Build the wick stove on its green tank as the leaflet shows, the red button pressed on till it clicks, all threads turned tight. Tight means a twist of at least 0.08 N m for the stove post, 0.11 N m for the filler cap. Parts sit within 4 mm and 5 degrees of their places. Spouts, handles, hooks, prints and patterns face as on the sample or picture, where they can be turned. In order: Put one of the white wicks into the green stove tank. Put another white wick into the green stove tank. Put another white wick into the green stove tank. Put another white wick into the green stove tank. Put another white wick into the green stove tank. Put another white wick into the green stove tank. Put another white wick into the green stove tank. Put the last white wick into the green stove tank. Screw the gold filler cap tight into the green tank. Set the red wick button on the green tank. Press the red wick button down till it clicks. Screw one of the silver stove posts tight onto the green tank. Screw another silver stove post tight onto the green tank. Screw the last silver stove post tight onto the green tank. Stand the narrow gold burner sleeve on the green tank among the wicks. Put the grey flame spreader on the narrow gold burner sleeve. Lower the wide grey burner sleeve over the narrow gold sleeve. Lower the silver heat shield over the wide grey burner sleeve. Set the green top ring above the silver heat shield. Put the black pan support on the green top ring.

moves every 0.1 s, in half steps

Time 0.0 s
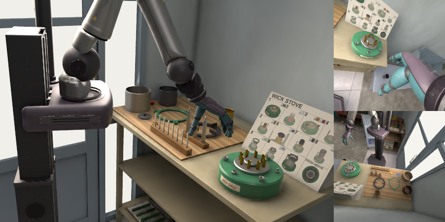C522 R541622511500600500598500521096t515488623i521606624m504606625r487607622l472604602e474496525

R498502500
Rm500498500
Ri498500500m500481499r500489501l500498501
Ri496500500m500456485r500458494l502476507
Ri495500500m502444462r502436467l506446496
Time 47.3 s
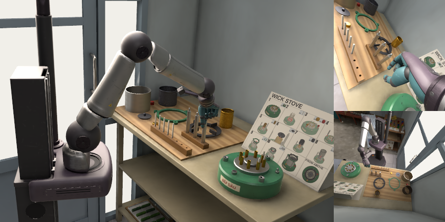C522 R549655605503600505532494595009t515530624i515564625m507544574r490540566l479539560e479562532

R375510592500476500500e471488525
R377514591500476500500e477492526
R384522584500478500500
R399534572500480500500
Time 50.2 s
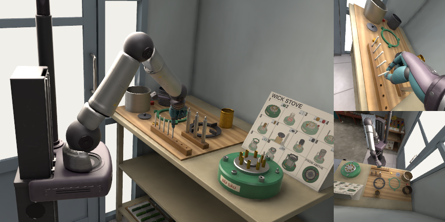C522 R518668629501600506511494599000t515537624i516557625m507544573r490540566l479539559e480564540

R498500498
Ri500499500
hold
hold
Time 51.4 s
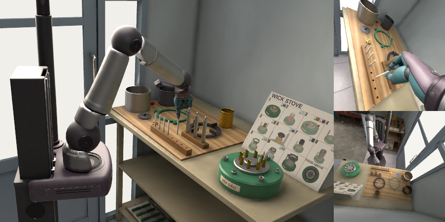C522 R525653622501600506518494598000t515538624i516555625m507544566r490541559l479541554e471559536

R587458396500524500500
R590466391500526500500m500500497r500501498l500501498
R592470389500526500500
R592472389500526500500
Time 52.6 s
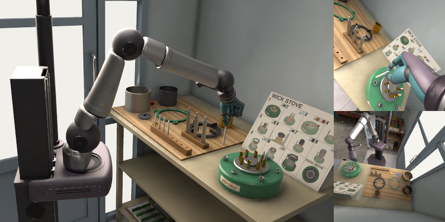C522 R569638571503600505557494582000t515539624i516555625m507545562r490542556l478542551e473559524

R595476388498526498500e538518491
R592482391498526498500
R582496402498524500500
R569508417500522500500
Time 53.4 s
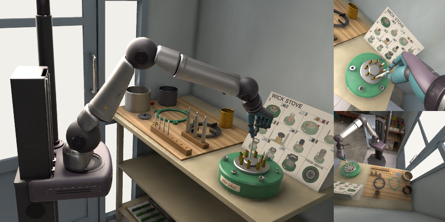C522 R589638548504600504571495570000t515539624i516555625m507545562r490542556l478542551e484565521

R498508500
R498506500
hold
hold
hold
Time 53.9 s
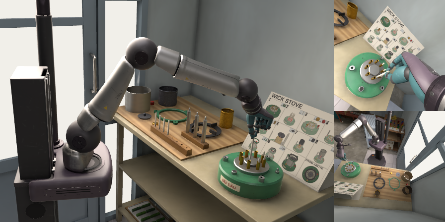C522 R589639548505600504572494569000t515539624i516555625m507545562r490542556l478542551e484565521

R498502500
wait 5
R496500499
hold
hold
hold
R496504499
R496506499
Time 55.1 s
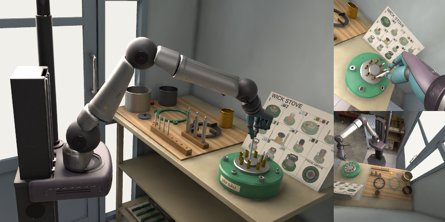C522 R588639548505600504572494569000t515539624i516555625m507545562r490542556l478542551e484565521

R496512499
R496516499
R498522500
R498526500
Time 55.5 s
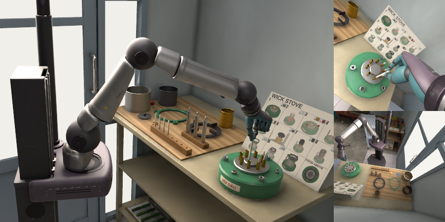C522 R588642549505600504572494569000t515539624i516555625m507545562r490542556l478542551e485565520

hold
hold
R496508497
hold
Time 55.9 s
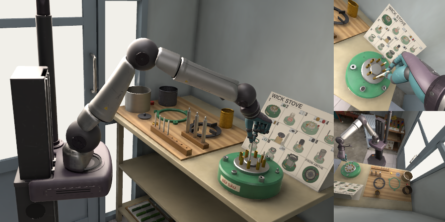C522 R588643549505600504572494569000t515539624i516555625m507545562r490542556l478542551e485565520

hold
R498504500
R498510500
R498522500
R498540498
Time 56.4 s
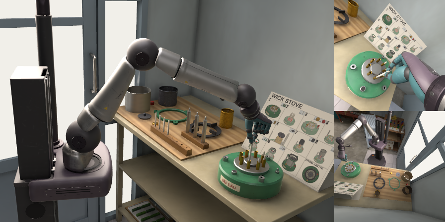C522 R588644549505600504572494569000t515539624i516555625m507545562r490542556l478542551e485565520

R498556498
R498570498
R498580500
R498580500
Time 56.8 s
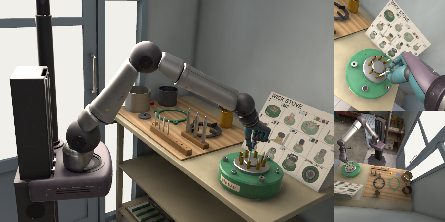C522 R588653548505600504572494569000t515539624i516555625m507545562r490542556l478542551e488567519

R496572499
R496558499
R496546499
R498534500
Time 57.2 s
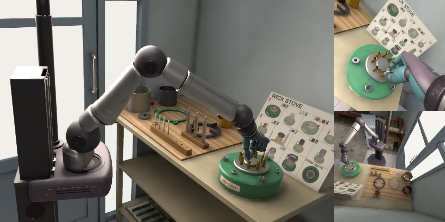C522 R588661548505600504572494569000t515539624i516555625m507545562r490542556l478542551e492570517

R498522500
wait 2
Rt501508497i501492497
R496506499t500503499i500497499
Rt500499500i500501500
R496502499t500497500i500503500
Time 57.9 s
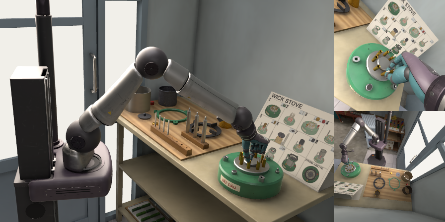C522 R588664548505600504572494569000t515538624i516556625m507545562r490542556l478542551e492571517

R498488498t500494500i499505500
R496472499t500492501i499507500m500499505r500500503l500499501
R490454508500498500500i499507500m500499504r500499504l501498505
R480448521500494500500i499503500m499499508r500500505l500499504
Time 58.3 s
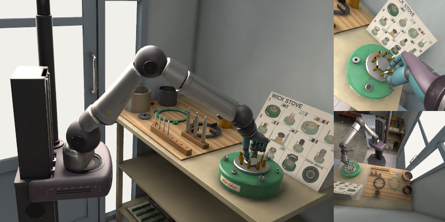C522 R588662548505600504572494569006t515532624i515562625m507544565r490542557l478541552e491569517

R459454545500488500500m499500505r500499504l500499503
R438466570500482500500i500499500r500500504l500500502
R419480593500478500500m500500502r500500502
R409490605500476500500m500500502r500500502l500500502e456472530
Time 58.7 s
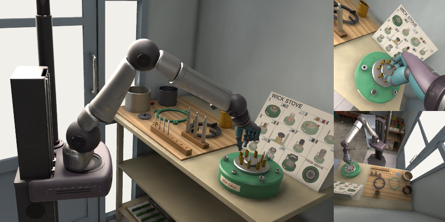C522 R580654558504600504566494575009t515530625i515564625m506544571r490541563l478540557e485565520

R404500610500476500500m500500502r500500502
R401502611500476500500m500500502l500500502
R401504611500476500500m500500502r500499501
R402506610500474502500m500500502r500499501
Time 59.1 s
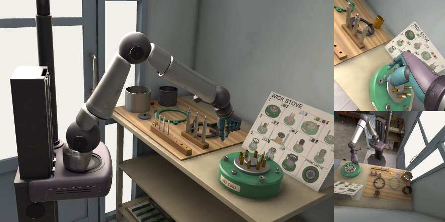C522 R565654575504600505555494583009t515530625i515564625m506544573r490541565l478540559e478561524

R404506610500474502500l501499501
R404506610502474500500
R401506612502476500500
R402506610502476500500
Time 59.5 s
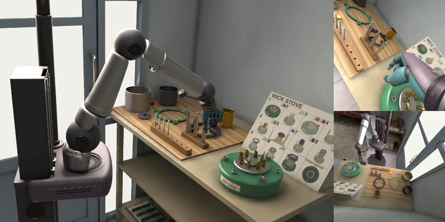C522 R550655593503600505543494590009t515530625i515564625m506544574r490540566l479539560e474559528

R401506611500476500500
R402506610500474500500
R402506610500474500500
R402506610500476500500
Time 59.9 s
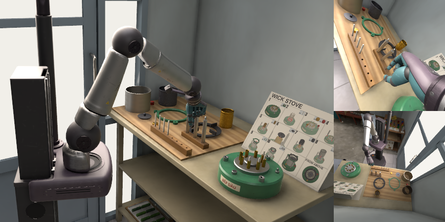C522 R535656611502600505531494595009t515530625i515564625m506544574r490540566l479539560e472559533

R402510610500476500500
R404514608502476500500
R412524599502478500500
R425534585502480500500
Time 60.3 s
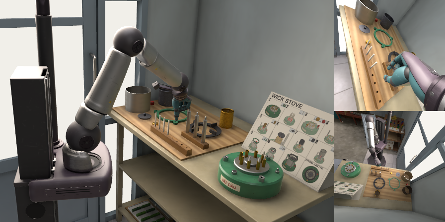C522 R520658629501600505518494598009t515530625i515564625m506544574r490540566l479539560e473560539

R446546559500484500500
R467556532
R486552512500494500500e527518519
R493542503e522514512
